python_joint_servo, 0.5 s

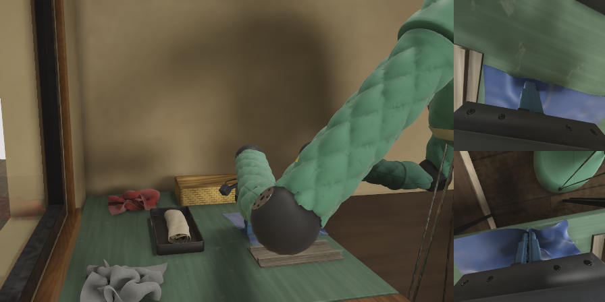R joints 15 22 -53 116 26 -106 9, 490 -7 14, 0 -1 -100, -77 64 0, 2. L joints 27 39 -55 110 43 -93 -71, 607 166 16, 0 0 -100, 82 -57 0, 0. Torso joints 823. Base. Camera -20 1178 467, 56 -81 -18, -82 -57 1
right.servo_j([0.253, 0.388, -0.920, 2.026, 0.446, -1.844, 0.154])
right.gripper.move(0.002)
left.servo_j([0.465, 0.672, -0.951, 1.915, 0.755, -1.622, -1.236])
left.gripper.move(0.000)
torso.move(0.823)
base.move(0.000, 0.000, 0.000)

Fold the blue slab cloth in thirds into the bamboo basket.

right.servo_j([0.251, 0.389, -0.921, 2.023, 0.445, -1.841, 0.154])
right.gripper.move(0.003)
left.servo_j([0.468, 0.674, -0.948, 1.920, 0.762, -1.626, -1.235])
left.gripper.move(0.037)
